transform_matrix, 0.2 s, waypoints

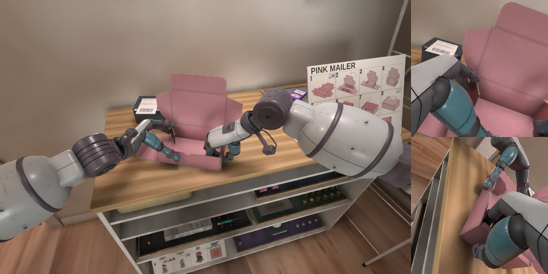R 685 -56 24, 19 -4 -98, 19 98 0, 6, tips 22 48 151, 30 75 152, 6 75 153. L 732 114 56, 27 -73 -63, -96 -27 -9, 119, tips 20 12 152, 36 -132 153, 6 -127 155. Base. Head 0 41. Camera 227 -1 513, 76 0 -65, 0 -100 0
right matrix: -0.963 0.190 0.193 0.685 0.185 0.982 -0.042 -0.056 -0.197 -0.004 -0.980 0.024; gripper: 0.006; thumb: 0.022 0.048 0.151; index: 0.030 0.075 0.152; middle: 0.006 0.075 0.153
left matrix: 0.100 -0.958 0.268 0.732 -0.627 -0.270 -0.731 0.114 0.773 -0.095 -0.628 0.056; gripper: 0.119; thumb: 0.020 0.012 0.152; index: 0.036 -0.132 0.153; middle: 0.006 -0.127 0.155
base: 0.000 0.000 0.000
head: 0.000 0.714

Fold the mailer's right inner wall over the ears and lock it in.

right matrix: -0.963 0.189 0.193 0.687 0.185 0.982 -0.040 -0.054 -0.197 -0.003 -0.980 0.024; gripper: 0.000; thumb: 0.022 0.049 0.151
left matrix: 0.132 -0.959 0.251 0.733 -0.624 -0.277 -0.731 0.115 0.770 -0.060 -0.635 0.048; gripper: 0.106; thumb: 0.022 0.010 0.153; index: 0.030 -0.127 0.154; middle: 0.006 -0.126 0.155
